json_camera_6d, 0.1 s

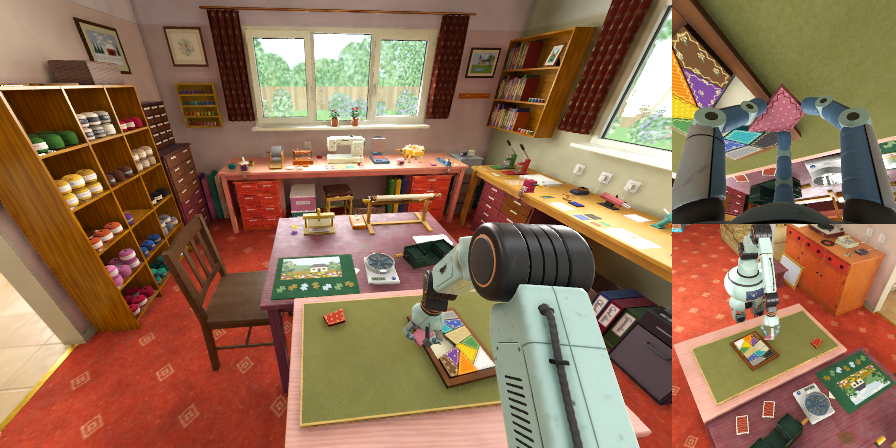R 275 358 801, 1 79 62, -67 -45 59, 43, tips 0 -30 147, 26 15 147, -24 14 146. Base. Head -6 30. Camera 794, 0 -87 -50
{"arm": {"position": [0.275, 0.358, 0.801], "rotation": [-0.742, 0.423, -0.520, -0.670, -0.451, 0.589], "gripper": 0.043, "thumb": [0.000, -0.030, 0.147], "index": [0.026, 0.015, 0.147], "middle": [-0.024, 0.014, 0.146]}, "base": [0.000, 0.000, 0.000], "head": [-0.102, 0.521]}

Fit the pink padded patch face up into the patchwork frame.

{"arm": {"position": [0.309, 0.348, 0.827], "rotation": [-0.816, 0.328, -0.476, -0.578, -0.449, 0.681], "gripper": 0.029, "thumb": [0.000, -0.027, 0.146], "index": [0.022, 0.012, 0.146], "middle": [-0.019, 0.011, 0.145]}, "base": [0.000, 0.000, 0.000], "head": [-0.102, 0.521]}
